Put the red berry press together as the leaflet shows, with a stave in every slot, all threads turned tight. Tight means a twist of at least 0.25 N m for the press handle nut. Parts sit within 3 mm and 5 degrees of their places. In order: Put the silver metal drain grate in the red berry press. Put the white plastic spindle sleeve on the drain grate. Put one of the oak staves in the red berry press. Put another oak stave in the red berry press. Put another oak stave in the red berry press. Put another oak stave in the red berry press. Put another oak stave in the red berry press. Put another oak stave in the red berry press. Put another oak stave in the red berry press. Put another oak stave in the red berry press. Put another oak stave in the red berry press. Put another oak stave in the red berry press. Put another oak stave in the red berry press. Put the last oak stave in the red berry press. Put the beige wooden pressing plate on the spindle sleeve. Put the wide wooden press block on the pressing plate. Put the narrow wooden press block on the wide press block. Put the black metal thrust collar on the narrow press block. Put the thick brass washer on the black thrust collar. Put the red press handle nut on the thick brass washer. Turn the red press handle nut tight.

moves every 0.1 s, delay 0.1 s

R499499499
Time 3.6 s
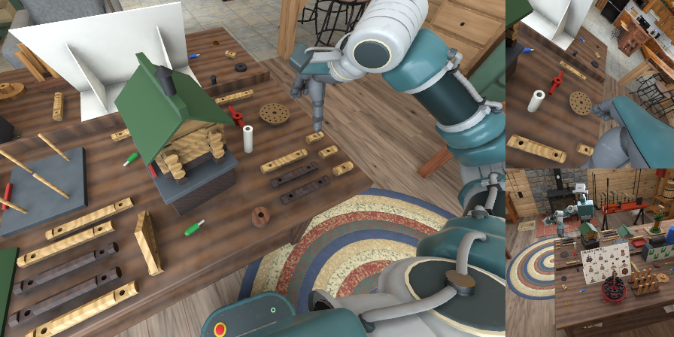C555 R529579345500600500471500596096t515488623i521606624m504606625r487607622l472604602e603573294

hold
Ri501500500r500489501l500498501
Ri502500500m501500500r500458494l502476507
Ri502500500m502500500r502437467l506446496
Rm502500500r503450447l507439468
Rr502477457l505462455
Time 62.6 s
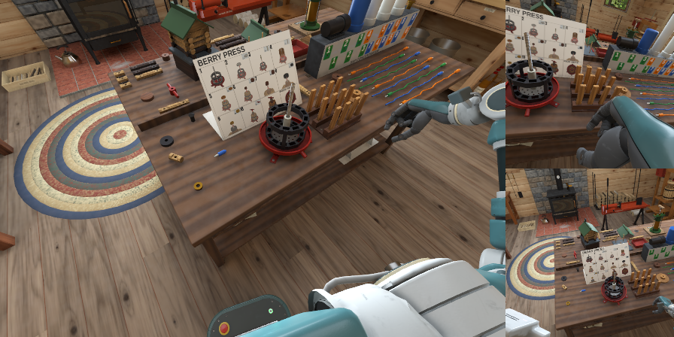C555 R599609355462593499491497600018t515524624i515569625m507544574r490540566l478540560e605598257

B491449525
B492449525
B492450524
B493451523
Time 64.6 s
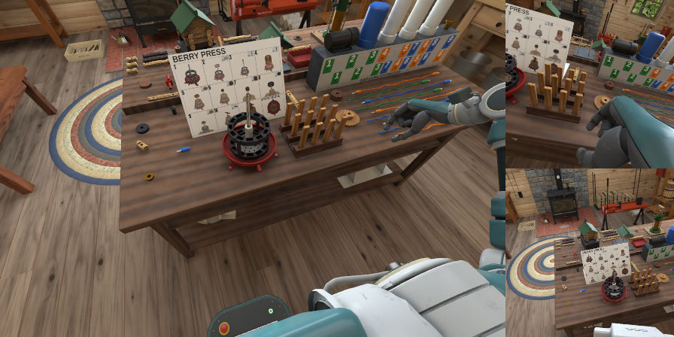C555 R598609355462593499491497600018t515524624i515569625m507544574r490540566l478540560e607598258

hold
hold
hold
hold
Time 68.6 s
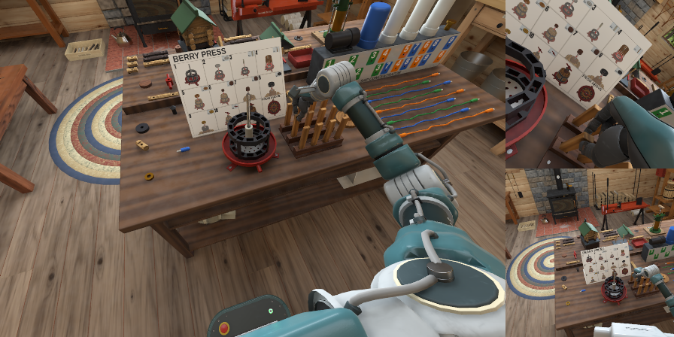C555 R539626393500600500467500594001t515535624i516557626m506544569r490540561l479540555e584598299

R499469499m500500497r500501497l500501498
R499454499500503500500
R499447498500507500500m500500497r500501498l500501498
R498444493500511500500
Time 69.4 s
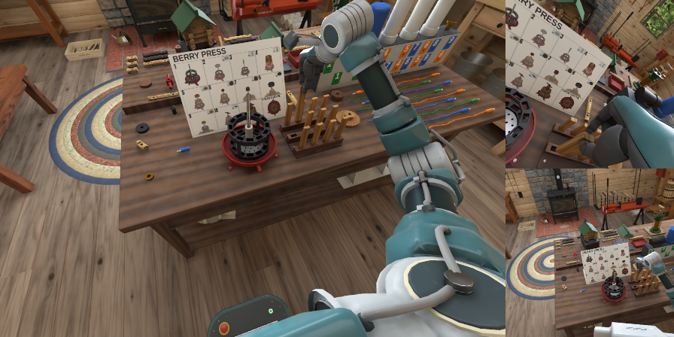C555 R536592386500600500490500599001t515535624i516557626m506545563r490542556l478542551e583588306

R458487469499516500500
R448492477499516500500e464500522
R444493483499515500500e464489524
R444493485500515500500e467476525
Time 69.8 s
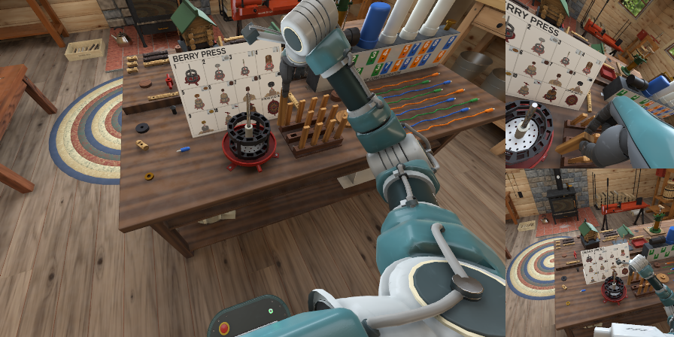C555 R518587374499600500513500599001t515535624i516557626m506545563r490543555l478542551e574588312

R446493485500516500500e475459525
R447497485500516500500e476447524
R452501486499516500500e477447519
R467512490499513500500e481467511
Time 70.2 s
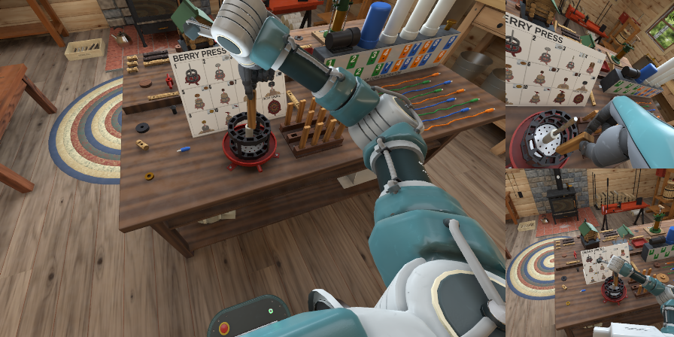C555 R496585369500600501535499594001t515535624i516557626m506545563r490543555l478542551e562573322

R483520495500509500500e491488504
R495516497500504501500e497498501
R499505498
hold
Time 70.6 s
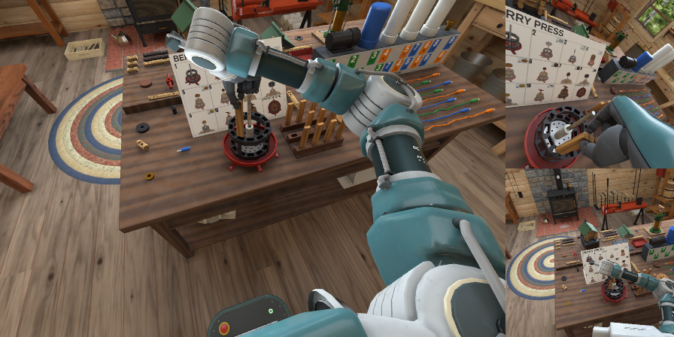C555 R490591367500600500545500589001t515535624i516557626m506545563r490543555l478542551e557564325

hold
hold
hold
R499502499
R499505499e501497500
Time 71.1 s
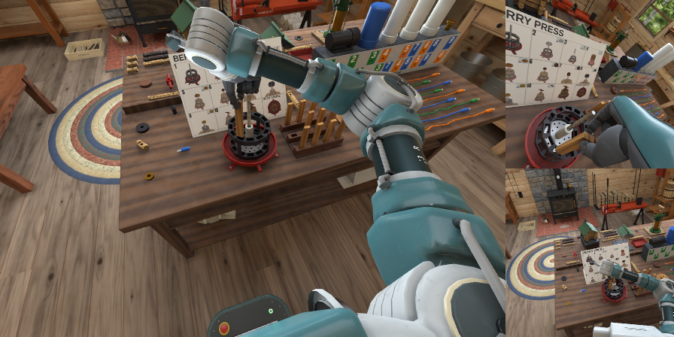C555 R490591367499600500545500589001t515535624i516557626m506545563r490543555l478542551e557564325

R500507499e502494500
R500506499e503494500
R500506498e502495500
R499505498e501496500
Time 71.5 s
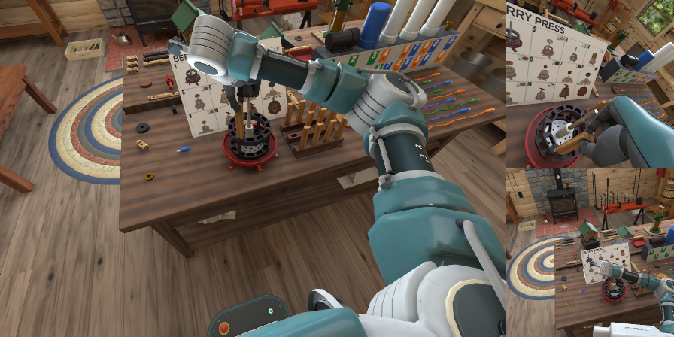C555 R490594367500600500545500589001t515535624i516557626m506545563r490543555l478542551e558562325

hold
hold
hold
R499513497502501499500e500499500
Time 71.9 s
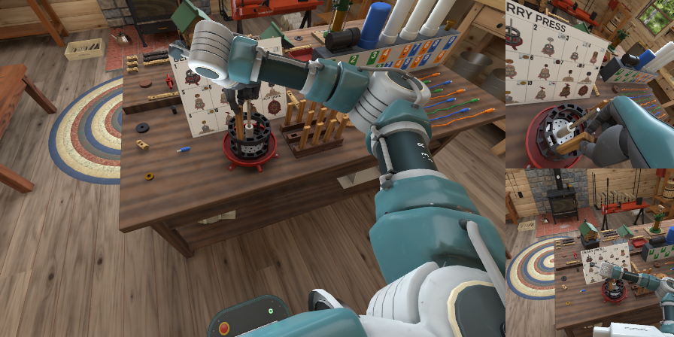C555 R490596367500600500545500589001t515535624i516557626m506545563r490543555l478542551e559561325

R498527495503502499500e500501500
R498536496e500509499
R499536498
R500530499
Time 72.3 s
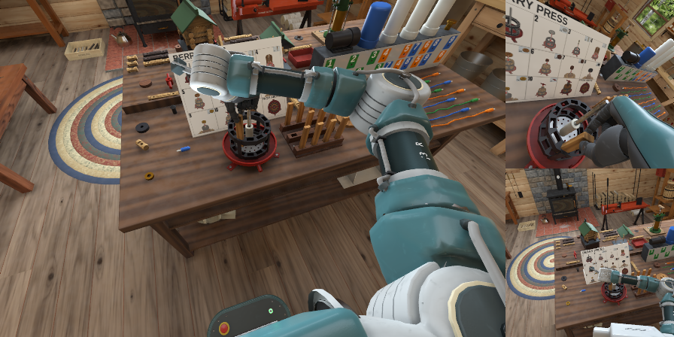C555 R489605366501600502547498588001t515535624i516557626m506545563r490543555l478542551e559562325

R500522498t502508497i501492497
R499515498501500500500t500503499i500497499
R499512498t500499500i500501500
R499507499t500499500i500501500
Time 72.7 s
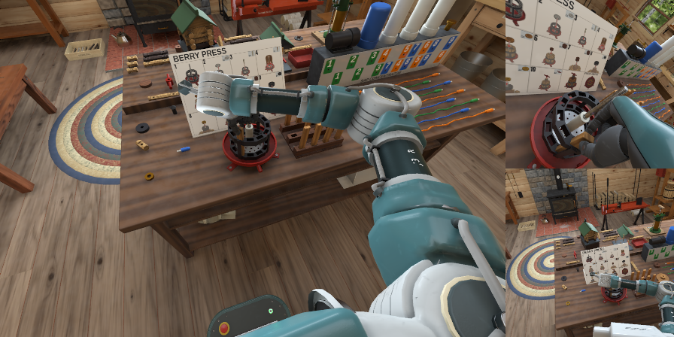C555 R489616366500600503547497588002t515535624i516557626m506545563r490543555l478542551e559568324

Rt500498500i500502500
Rt500498500i500502500
Rt500495500i499506500m500500502r500499501l500499501
Rt500497500i499505500r500499502
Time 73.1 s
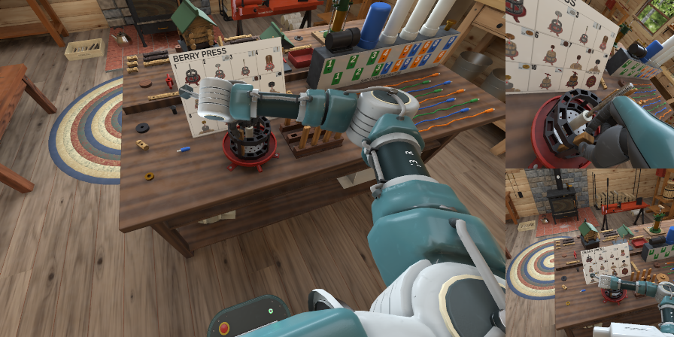C555 R489618366500600503547497588005t515532625i516560626m506545563r490543555l478542551e559569324

Rm500499507r500498506l501498505
R499494499t500499500i500502500m500497506r500499504l501499503
R499482499500499500500t500498500i500502500m500499507r500498507l501499506
R500468498500497500500m500500505r500499505e503482502
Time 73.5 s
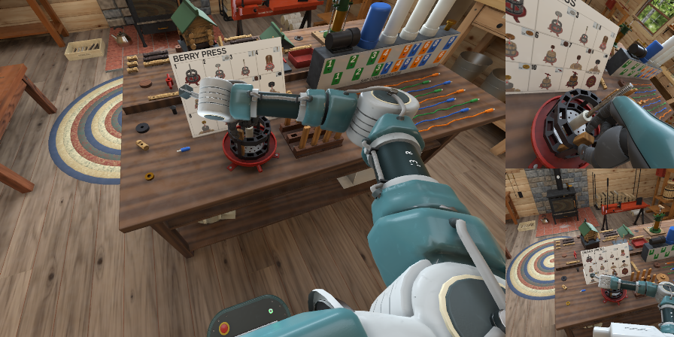C555 R489617366500600503547497588010t515529624i515565626m506544569r490541560l478540555e559569324

R503457498500492500500l501499504
R510458495499488500500m500500502r500500502l500500502
R525473490499487500500l500500501
R538492488500487499500
